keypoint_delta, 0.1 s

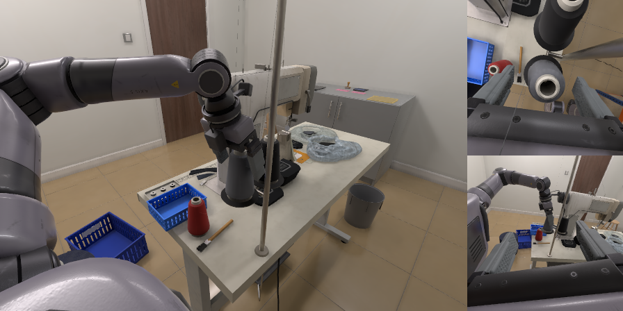R 248 64 36, -61 7 79, 73 -35 59, 94. L 13 243 432, 24 93 27, 74 1 -68, 94. Camera 527, 0 46 89, 100 0 0

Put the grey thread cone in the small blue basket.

R500500500 L502508501470500527530500473
